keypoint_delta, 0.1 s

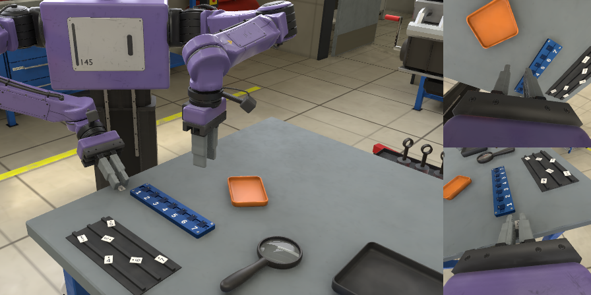R -216 546 895, 55 49 -68, -77 0 -63, 13. L -23 454 849, 0 100 0, -46 0 -89, 30. Camera 564, 1 45 89, 100 -3 0

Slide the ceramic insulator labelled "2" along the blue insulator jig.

R490502503503500505511500508 L500500500
